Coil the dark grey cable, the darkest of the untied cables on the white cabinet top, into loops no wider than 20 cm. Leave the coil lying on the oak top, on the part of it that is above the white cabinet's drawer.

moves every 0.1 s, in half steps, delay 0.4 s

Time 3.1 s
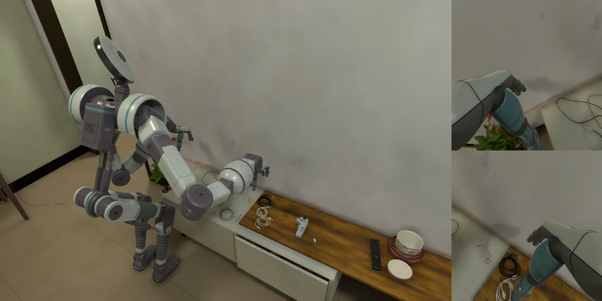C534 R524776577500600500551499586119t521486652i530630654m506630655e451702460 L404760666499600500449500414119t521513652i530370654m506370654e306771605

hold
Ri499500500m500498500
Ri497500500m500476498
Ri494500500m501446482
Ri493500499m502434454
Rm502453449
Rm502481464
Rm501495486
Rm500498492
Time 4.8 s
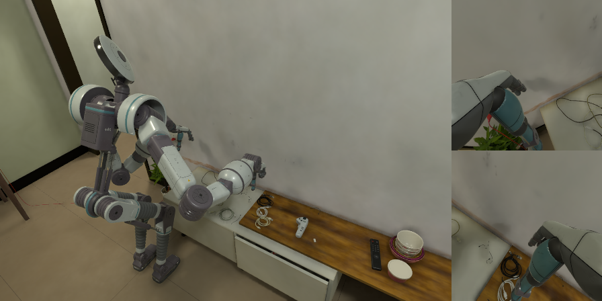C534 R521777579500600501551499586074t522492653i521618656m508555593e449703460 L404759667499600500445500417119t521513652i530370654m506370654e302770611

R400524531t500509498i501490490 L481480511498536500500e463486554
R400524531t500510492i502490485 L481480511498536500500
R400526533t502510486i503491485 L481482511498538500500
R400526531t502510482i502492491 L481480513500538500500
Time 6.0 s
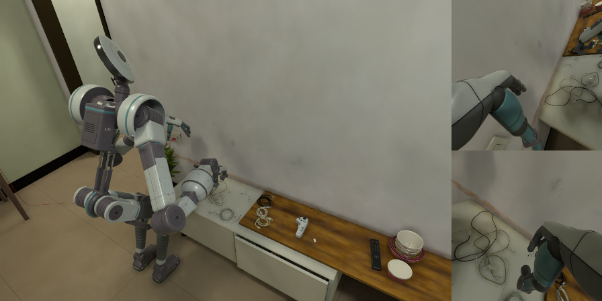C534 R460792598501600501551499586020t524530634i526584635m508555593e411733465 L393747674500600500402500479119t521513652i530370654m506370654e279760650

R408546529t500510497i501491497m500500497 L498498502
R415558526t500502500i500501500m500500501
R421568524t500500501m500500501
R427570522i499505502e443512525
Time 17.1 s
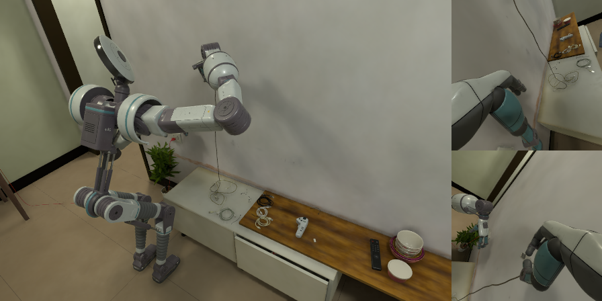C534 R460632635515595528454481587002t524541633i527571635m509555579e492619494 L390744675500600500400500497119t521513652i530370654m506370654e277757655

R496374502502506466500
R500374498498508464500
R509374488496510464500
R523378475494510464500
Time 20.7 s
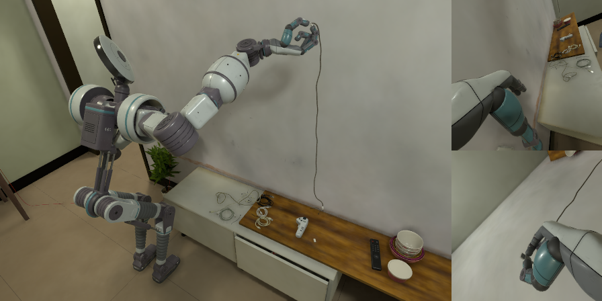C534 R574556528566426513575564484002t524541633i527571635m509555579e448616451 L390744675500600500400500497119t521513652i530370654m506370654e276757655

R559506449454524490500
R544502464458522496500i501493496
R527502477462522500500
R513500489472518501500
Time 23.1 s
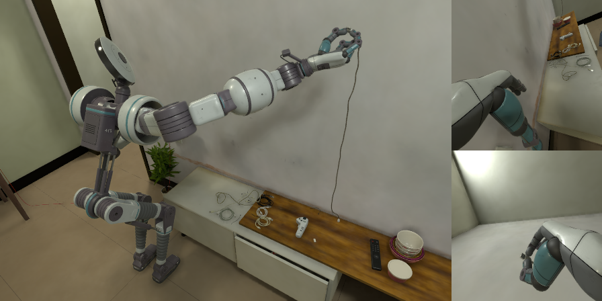C534 R599561506562435544567515428002t524541633i527571635m509555579e448604458 L390749675500600500400500497119t521514652i530370654m506370654e272758660

R500542500e493506524 L500542500e489530515
R500540500e493508524 L500540500e491530516
R500542500e495508526 L500542500e491530518
R500540498e493508528 L500542500e491530520
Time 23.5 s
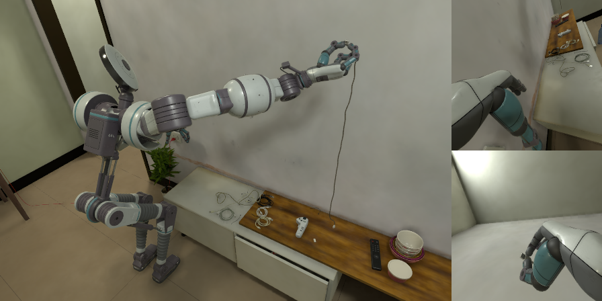C534 R599572506562436544567516428002t524541633i527571635m509555579e445603463 L390761675500600499400500498119t521514652i530370654m506370654e268763664

R498542498e492506530 L500542502e491530522
R498536498e492504534 L500534502e493528524
R498522498e492498534 L500522500e497522528
R498508496e495490528 Le497506524
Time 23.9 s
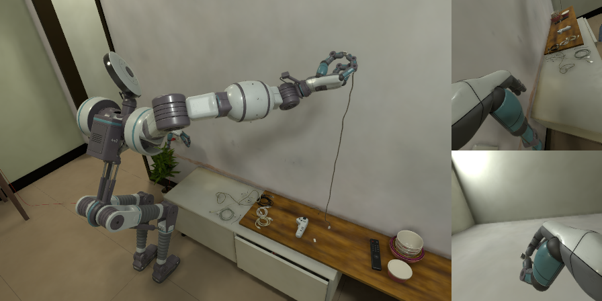C534 R599581506562436544567516428002t524541633i527571635m509555579e443604469 L390770675500600500400500498119t521514652i530370654m506370654e266770668

Re497488514 L500500500
R498498498
R500502498502500500500
L500504500500500500500
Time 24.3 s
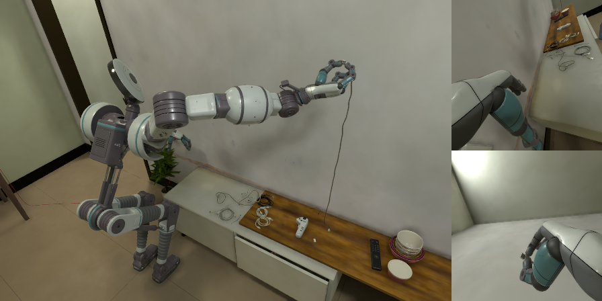C534 R599587506562436544567516428002t524541633i527571635m509555579e442604475 L390775675500600500400500498119t521514652i530370654m506370654e265774673

hold
hold
L500500500
hold
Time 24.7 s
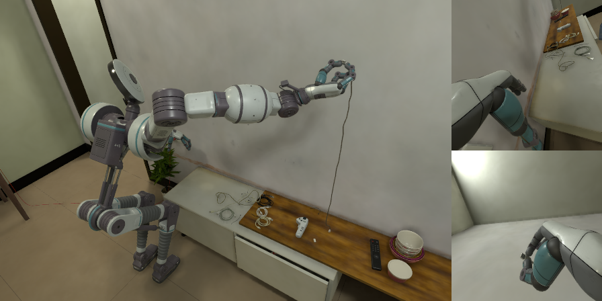C534 R599586505562435544567516428002t524541633i527571635m509555579e441603475 L390774675500600500400500498119t521514652i530370654m506370654e265773673

hold
hold
hold
hold
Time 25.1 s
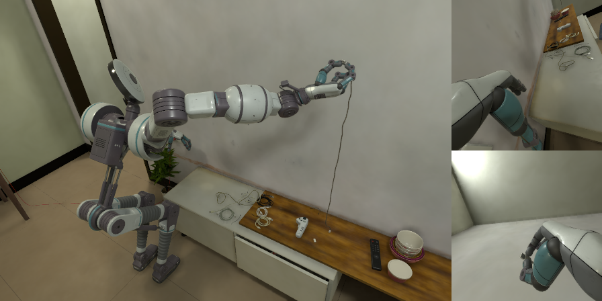C534 R599586505562435544567516428002t524541633i527571635m509555579e442603475 L390774675500600500400500498119t521514652i530370654m506370654e265773673

hold
hold
R506500498500498494500e513522487
R512502497501496488500e526552469
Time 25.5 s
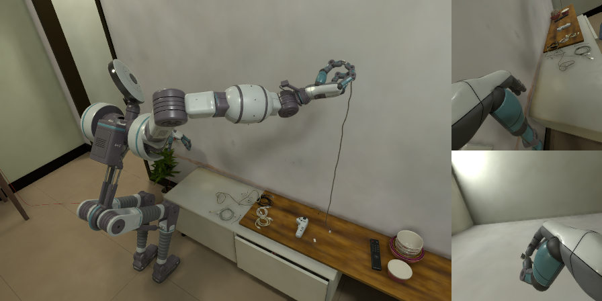C534 R599586505562435544567516428002t524541633i527571635m509555579e442604475 L390774675500600500400500498119t521514652i530370654m506370654e265773673

R520506493501490482500e541590452
R526506491499484476500e551608451
R529504489499476472500
R528504491501468472500
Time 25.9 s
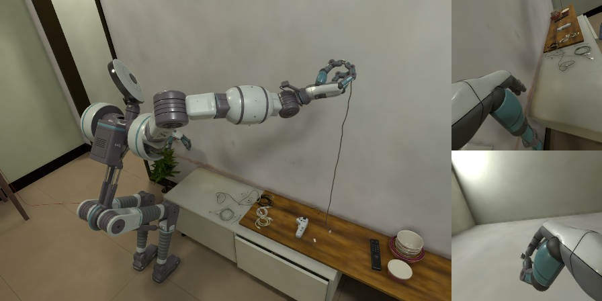C534 R599586505559433544569513429002t524541633i527571635m509555579e444608473 L390774676500600500400500498119t521514652i530370654m506370654e265773673

R528504491501462478500
R528502491503458482500
R528502491503456488500
R528504493500456494500
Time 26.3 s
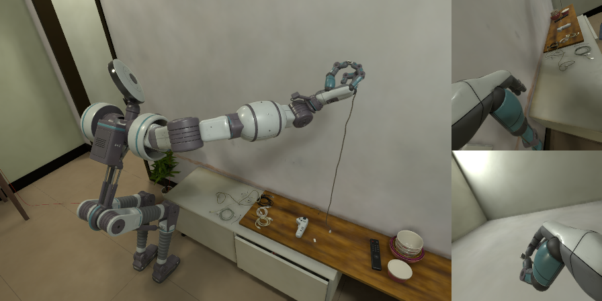C534 R604586503538423552581500441002t524541633i527571635m509555579e456631465 L390774675500600500400500498119t521514652i530370654m506370654e264773673

R528506491500456500500
R526508491500458502500
R526512493498462502500
R526518495498468504500
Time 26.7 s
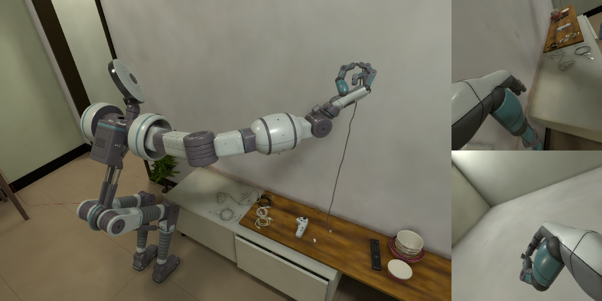C534 R609586502515420558593493465002t524541633i527571635m509555579e464641466 L390774675500600500400500498119t521514652i530370654m506370654e265773673

R524524493500476504500
R522526493500482502500
R520530493500490502500
R516532493500496502500
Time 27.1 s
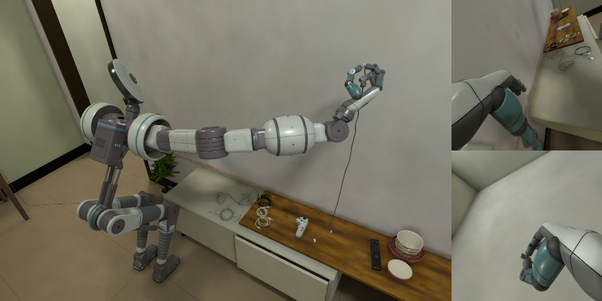C534 R614589501497421561600493497002t524541633i527571635m509555579e477641477 L390774675500600500400500498119t521514652i530370654m506370654e265773673

R505530484
R495530474
R482538457500504500500
R473550445498506502500
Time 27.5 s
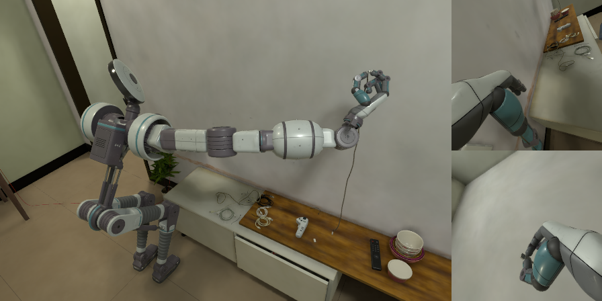C534 R618595499493421561600495506002t524541633i527571635m509555579e484646482 L390774675500600500400500498119t521514652i530370654m506370654e265773673

R461554442496508504500t502506498
R449554447496508504500
R436552459496510504500
R429550470496510504500
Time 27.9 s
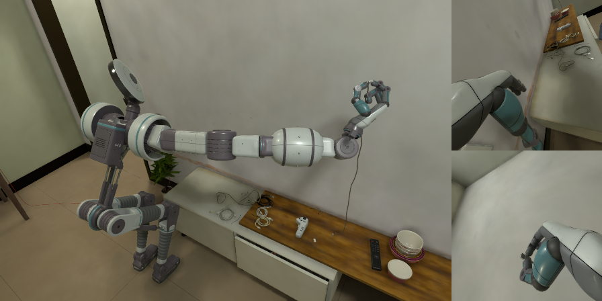C534 R615604491495422562600496503002t524541633i527571635m509555579e480647478 L390774676500600500400500498119t521514652i530370654m506370654e265773673

R423548484494512504500
R420548498494512506500e409474449
R419546512494512506500e408476455
R421544526494512506500e414474463
